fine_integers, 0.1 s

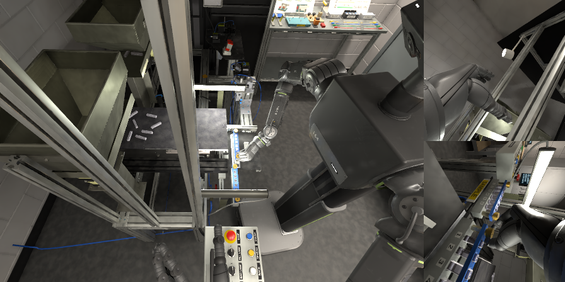R 289 -226 914, 71 -28 -64, 37 93 -1, 11, tips 13 22 104, 13 55 106, 5 36 62, -8 34 55, -18 33 50. L 548 193 1457, 15 -98 13, -88 -19 -43, 81, tips 13 10 103, 18 -89 104, 3 -89 105, -11 -90 102, -24 -88 86. Base. Camera 533 235 1793, -11 -55 -83, -99 17 2
28931,-22601,91359,4222,22376,-2042,1106,1287,2186,10436,1264,5463,10605,543,3640,6225,-832,3360,5536,-1808,3305,4997,54788,19343,145659,10082,-13762,17240,8060,1263,1029,10332,1775,-8899,10427,332,-8948,10526,-1057,-9013,10209,-2364,-8787,8574,0,0,0

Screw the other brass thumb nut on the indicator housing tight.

28931,-22624,91352,4225,22376,-2042,0,1388,3990,9841,1566,3461,9790,543,3641,6025,-832,3360,5336,-1808,3305,4797,54767,19336,145667,10074,-13768,17251,8060,1262,1028,10332,1775,-8898,10428,332,-8947,10526,-1057,-9014,10208,-2364,-8787,8575,1,-7,-4
